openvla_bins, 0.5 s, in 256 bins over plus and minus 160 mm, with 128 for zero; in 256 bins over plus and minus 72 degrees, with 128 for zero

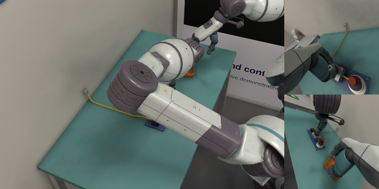R 279 -193 1482, 6 68 73, -98 17 -9, 36, tips 21 30 153, 30 86 154, 5 86 154. L 92 10 1410, 6 68 73, 90 -36 26, 31, tips 20 -34 153, 29 -84 154, 6 -86 154. Camera 1133, -5 -68 -73

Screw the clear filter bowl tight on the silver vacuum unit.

128 128 128 128 128 128 77 128 128 128 128 128 128 128 128 128 128 131 131 128 131 131 34 128 128 128 128 128 128 128 128 128
